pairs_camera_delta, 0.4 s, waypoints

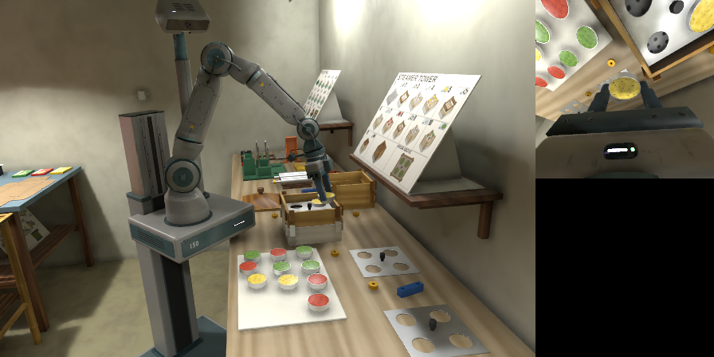R 192 51 1222, 29 94 17, 44 -29 85, 54. Base. Camera 615, -6 -95 -29

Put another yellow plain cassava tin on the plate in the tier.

position x=+3 y=-2 z=+88 rotation rx=+0.6 ry=+11.3 rz=+3.5 grip=-10 | base forward=+0 left=+0 turn_left=+0.0
